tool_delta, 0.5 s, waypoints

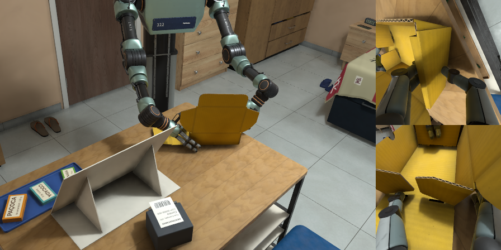R 74 933 1293, 74 61 27, 35 -1 -94, 126, tips 0 -77 145, 12 75 146, -12 75 146. L 281 921 1370, -55 80 -25, 81 58 6, 16, tips 0 13 141, 12 -20 147, -12 -20 147. Base. Camera 955, 4 56 83, 100 -7 0

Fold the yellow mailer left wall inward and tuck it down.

R499499500500500499500t500500500i500501499m500500500 L503508511503500500485t500479490i500528486m500529485 B500499500
